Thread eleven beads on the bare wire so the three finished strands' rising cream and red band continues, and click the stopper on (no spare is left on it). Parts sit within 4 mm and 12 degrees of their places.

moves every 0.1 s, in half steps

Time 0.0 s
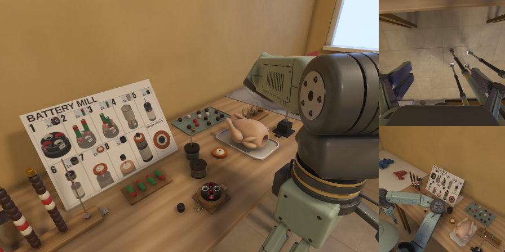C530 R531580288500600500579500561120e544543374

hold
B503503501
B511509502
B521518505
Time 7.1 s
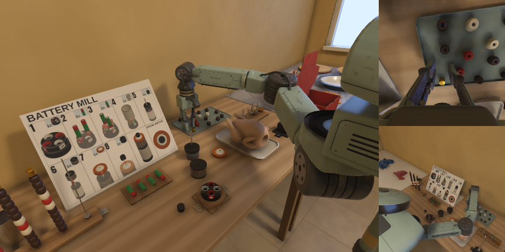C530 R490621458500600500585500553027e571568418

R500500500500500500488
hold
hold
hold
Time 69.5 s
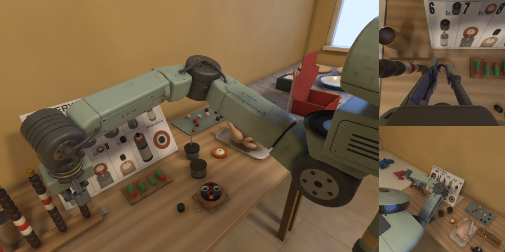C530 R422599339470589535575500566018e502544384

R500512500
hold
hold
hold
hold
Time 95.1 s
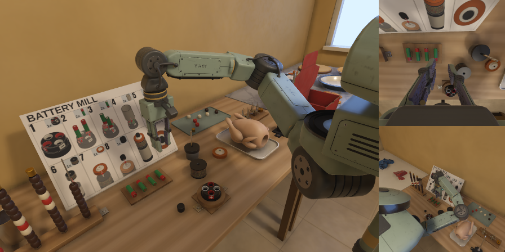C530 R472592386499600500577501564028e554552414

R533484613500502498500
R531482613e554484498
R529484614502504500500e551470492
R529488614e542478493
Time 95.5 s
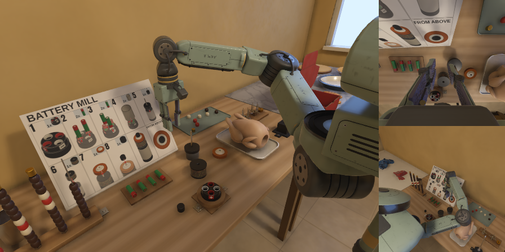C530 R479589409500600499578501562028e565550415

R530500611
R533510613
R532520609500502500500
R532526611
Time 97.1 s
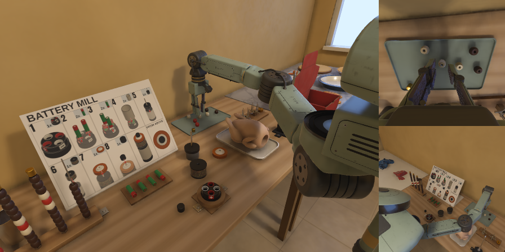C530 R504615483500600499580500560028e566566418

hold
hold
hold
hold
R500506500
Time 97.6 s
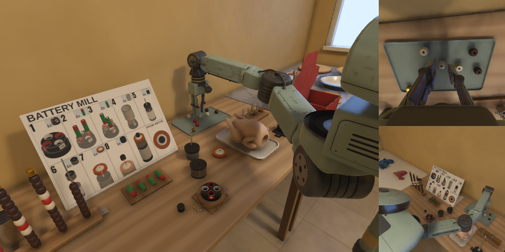C530 R504616483500600500581500559028e566566418

R500514500
R500522500
R500526498
R500520498
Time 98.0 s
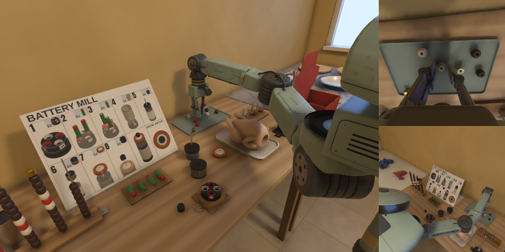C530 R504620483500600500581500559028e566568419

R500512500
R500506500
hold
hold
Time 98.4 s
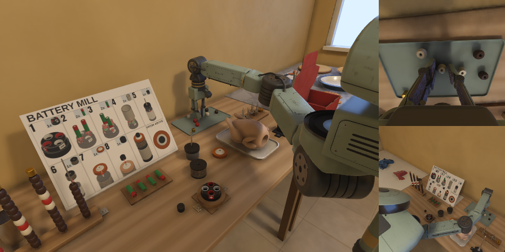C530 R504621483500600500581500559028e567569419

R500500500500500500487
hold
hold
hold
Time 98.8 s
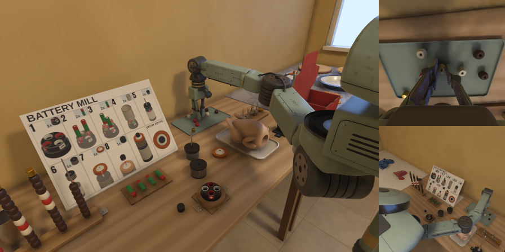C530 R504621483500600500581500559018e567569419

R500498500
R500486500
R500472498
R494452481
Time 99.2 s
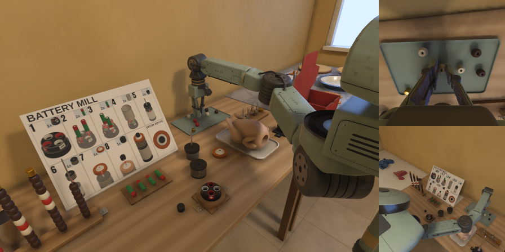C530 R503618482500600500581500559018e567568419

R485436459
R477430436
R471434419500498500500
R468444409500498502500
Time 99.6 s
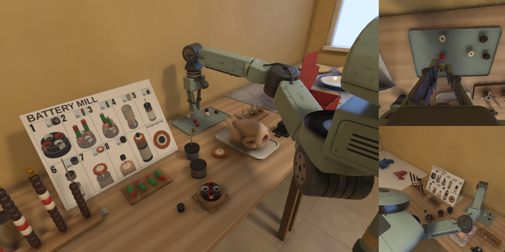C530 R498604468500600501580499560018e571561417

R467448405500498502500
R465452399
R465458399500498500500
R463460400500498502500
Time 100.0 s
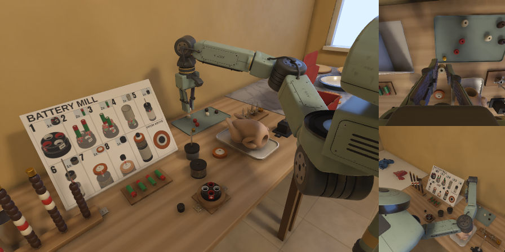C530 R491594448499600503580499561018e574555416

R460460398
R459460400500498502500
R455462400500498502500
R453464401500498502500
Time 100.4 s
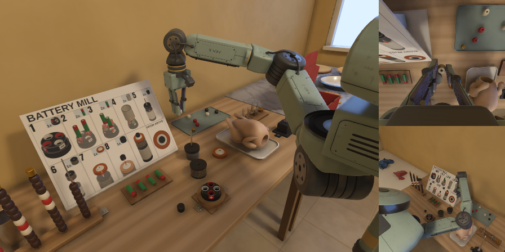C530 R482586428498600504579500561018e571550414

R451466403500498502500
R447468405
R445468403500498502500
R441468404
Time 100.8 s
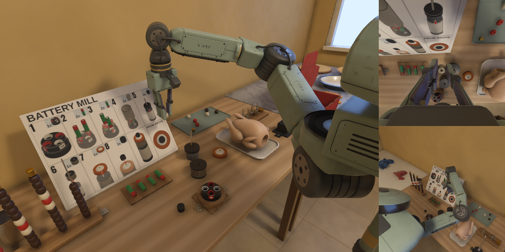C530 R471580408497600505578500562018e561544412

R439470406502498502500
R436472411502498502500
R436474413
R434476413500498502500
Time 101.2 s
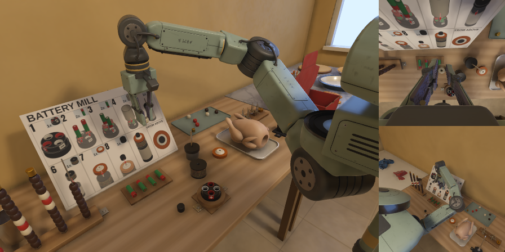C530 R457574389496600506578499563018e546538408

R430476411500498504500
R430476413502498504500
R432476415
R432476411502498504500e418492451
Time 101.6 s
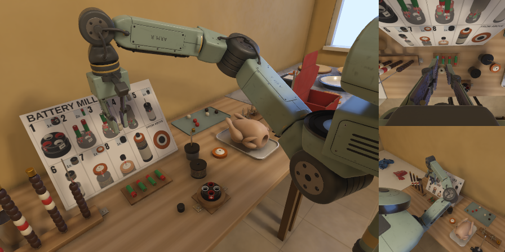C530 R443569371495600507577499564018e529534399

R432476409e414504447
R436476411e419502441
R438476410500498502500
R442474414502496504500
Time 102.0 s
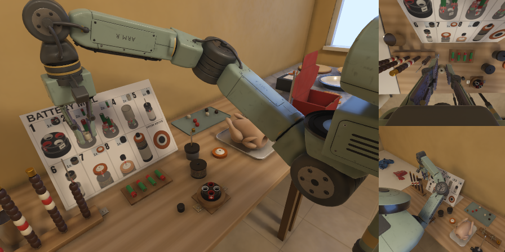C530 R429564353494599508576500565018e512534386

R449476421
R461480438
R471486455
R483492476
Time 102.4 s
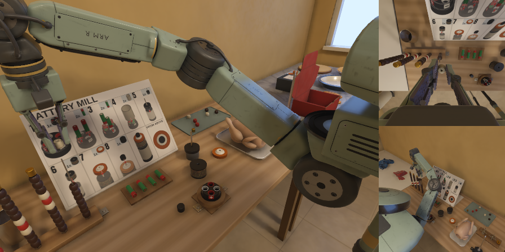C530 R422560341492599509575500566018e502532374

R493496489
R498500496
hold
hold
hold
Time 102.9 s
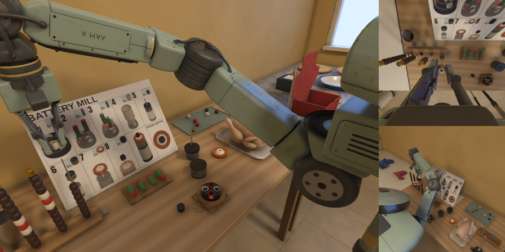C530 R421560340492599509575500566018e501532372

R500512502498500496500
R500524502493500493500
R498534502489500489500
R498536502487500489500
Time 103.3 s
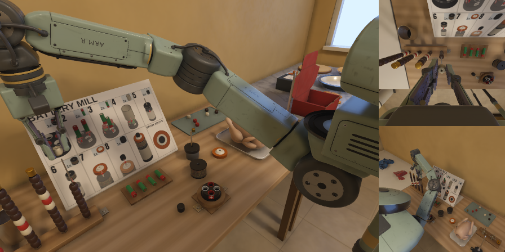C530 R421565341498600503575500566018e500535373

R498536500491500493500
R498534500496500496500
R500544500
R500560500
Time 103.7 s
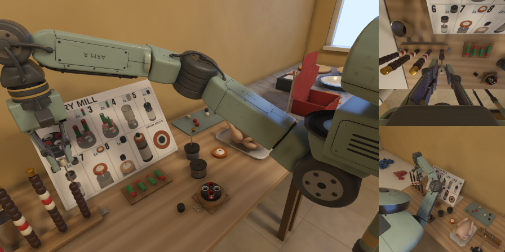C530 R421573341500600500575500566018e499539376

R500570502
R500568500
R500552500
R500532500500500500510
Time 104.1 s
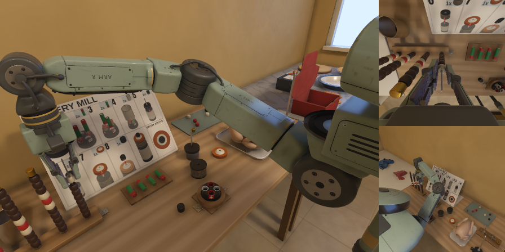C530 R421586341500600500575500566018e499545381

R500514500
hold
hold
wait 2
R509500491
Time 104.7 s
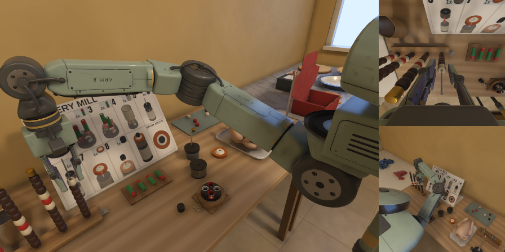C530 R421587341500600500575500566028e499546381

R520498480
R538496462
R557496449
R577498453
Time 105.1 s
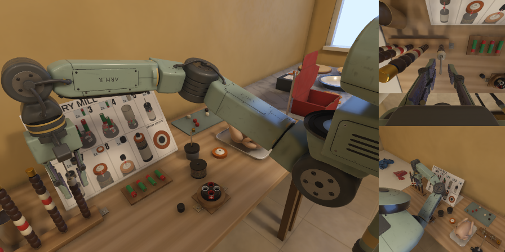C530 R428586334500600500575500566028e501545383

R589498470
R590502510
R584504549
R571506581
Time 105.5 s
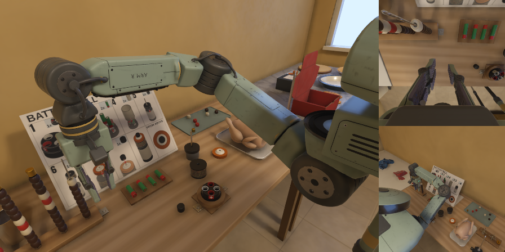C530 R445587334499600501575500566028e512543393

R557506596
R550508605
R546506606
R546502606e583512545
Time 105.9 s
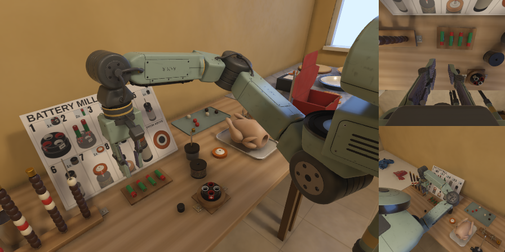C530 R457588354500600500575501566028e529547405

R544498604
R546494604
R544490604
R544490604
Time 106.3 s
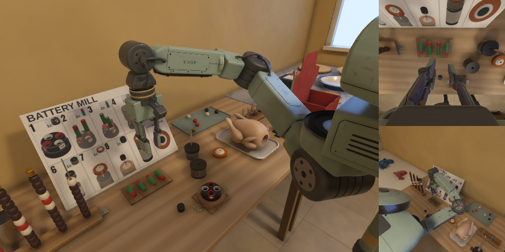C530 R466587375500600499575500566028e546550412

R543492602e576496514
R542502602e577484506
R540512602e569498506
R537524600e559518510
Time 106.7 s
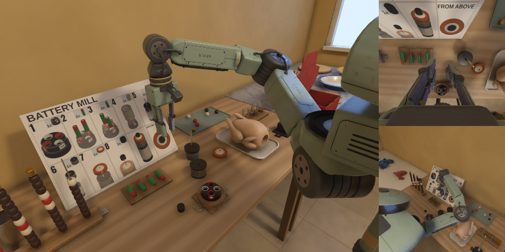C530 R475587396500600500575500566028e561549414

R538532602e555524510
R537536599e554502500
R537538600e550500498
R535538597
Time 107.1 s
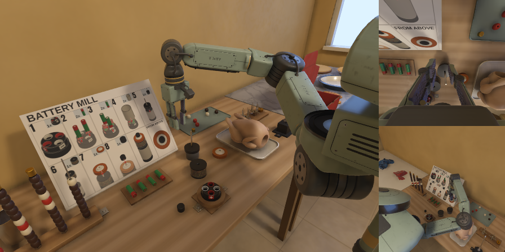C530 R483594417500600499575500566028e572552415

R535542599
R535544599
R533544595
R533546597
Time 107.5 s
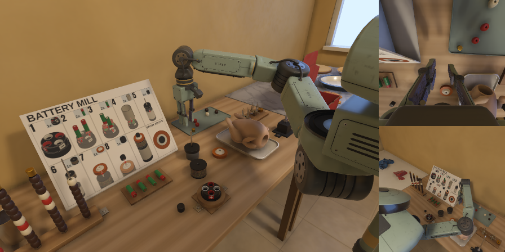C530 R491603438500600499575500566028e577558416

R532546593
R530544589
R527540580
R521532562
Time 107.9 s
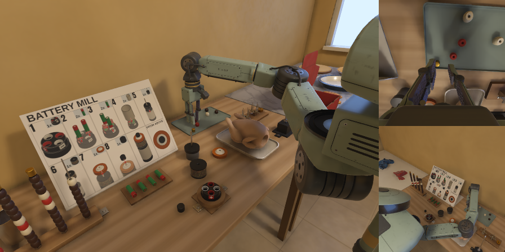C530 R498612456500600499575500566028e578563417

R515522543
R507512525
R503506512
R500502504
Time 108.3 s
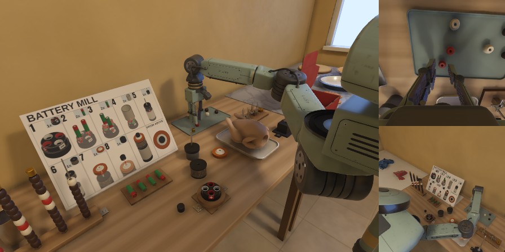C530 R500616462500600500575500566028e577565417

hold
hold
R500506500
R500514500
R500522500
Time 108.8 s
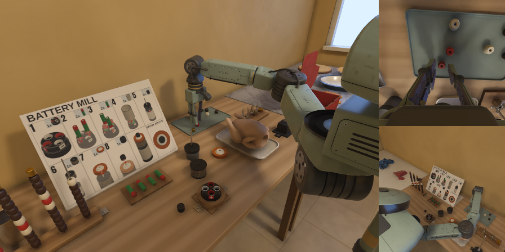C530 R500617463500600500575500566028e578566417

R500526500
R500522500
R500514500
hold
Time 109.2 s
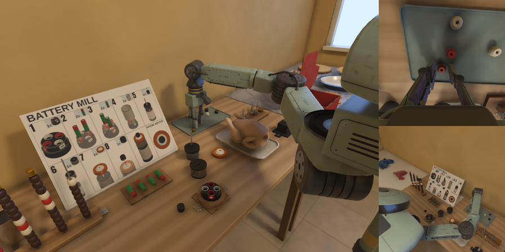C530 R500621463500600500575500566028e578568418

hold
R500500500500500500487
hold
hold
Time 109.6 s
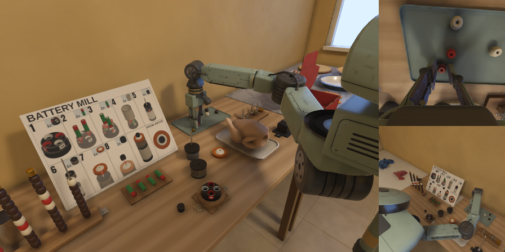C530 R500621463500600500575500566021e578568418

hold
R500498500
R500488500
R500472498
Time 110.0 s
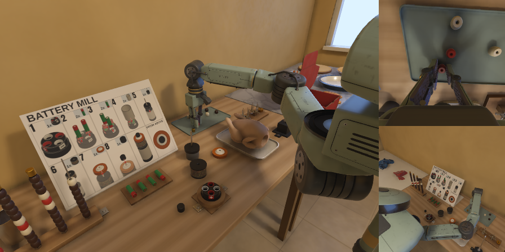C530 R500620463500600500575500566018e578568418

R494450487
R485430473
R475420453
R467420435
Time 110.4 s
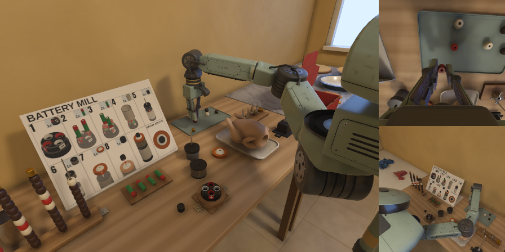C530 R497608457500600500575500566018e577561417

R462428426500500502500
R457434420502500502500
R457440418502500502500
R454442415
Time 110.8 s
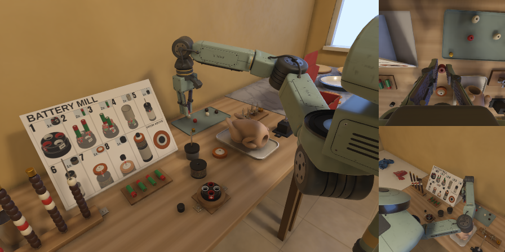C530 R489594441499600502575499566018e574553415

R454444413500500502500
R454448413500500502500
R452450413500500502500
R450454411500500502500
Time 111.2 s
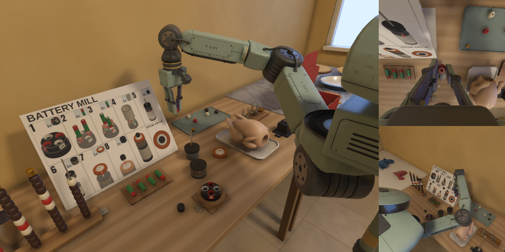C530 R479582423498600503575500566018e567546413

R450456413500500502500
R448458409502500502500
R446462409502500502500
R444466410
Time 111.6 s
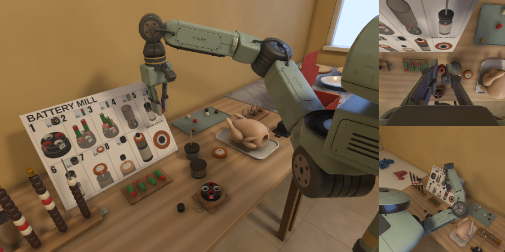C530 R468574405497600505575499566018e556539410

R441470408500498504500
R441476408e438470469
R439482406502500504500e432476467
R438484408e419500473
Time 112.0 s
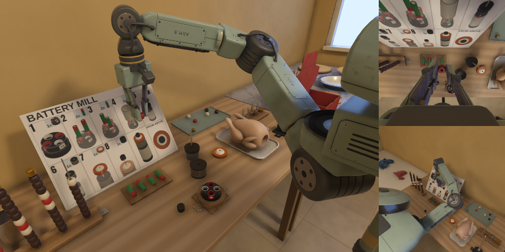C530 R455568386495600506575500566018e542534404

R438488410e416508471
R434488409500500502500
R436486411502500504500
R436482411
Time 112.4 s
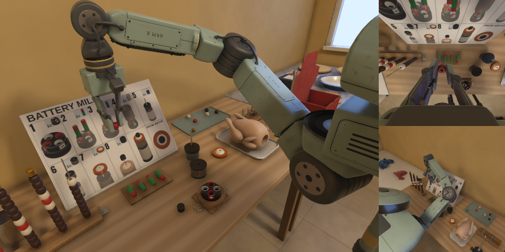C530 R442566368494600507575500566018e525533396

R436484411502500504500
R436484415
R441482420502500504500
R446482428
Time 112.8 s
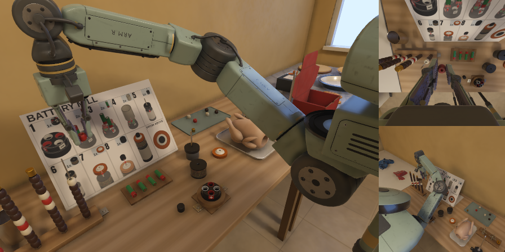C530 R429562350493599508575500566018e510531382

R457486442
R470492461
R482496480
R491496489500500502500
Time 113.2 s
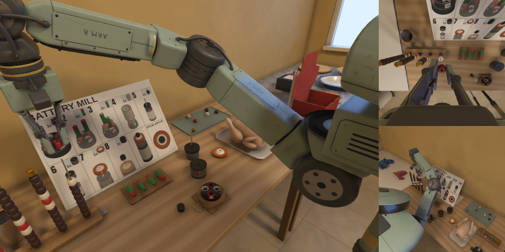C530 R421560341493599509575500566018e502531373

hold
hold
hold
hold
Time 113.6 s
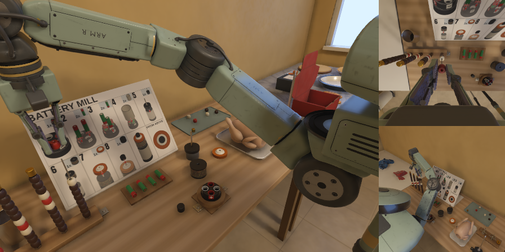C530 R421560340492599509575500566018e502530372

R500510500498500496500
R498522500493500493500
R496534500489500489500
R496538502487500487500
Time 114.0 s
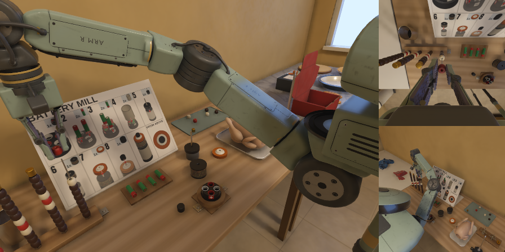C530 R421564340497600503575500566018e500533373

R498534502489500491500
R500528502
R502534500
R500546500
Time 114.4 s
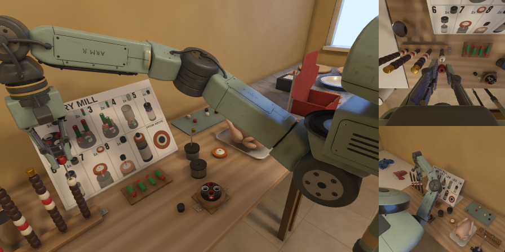C530 R421572340500600500575500566018e499537375

R500556500
R500556500
R500544500
R498526500500500500510
